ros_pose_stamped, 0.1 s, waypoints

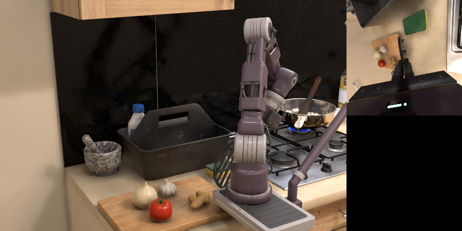R 296 -121 1041, 0 62 -78, 2 -78 -62, 7. Camera -859 740 1602, 84 -44 -31, -47 -88 -2
pose: {position: {x: 0.2957, y: -0.1212, z: 1.0414}, orientation: {x: -0.944, y: -0.009, z: -0.002, w: 0.329}}
gripper: {position: 0.0068}

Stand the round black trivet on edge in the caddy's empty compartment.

pose: {position: {x: 0.3159, y: -0.1202, z: 1.0852}, orientation: {x: -0.958, y: -0.086, z: -0.040, w: 0.272}}
gripper: {position: 0.0002}
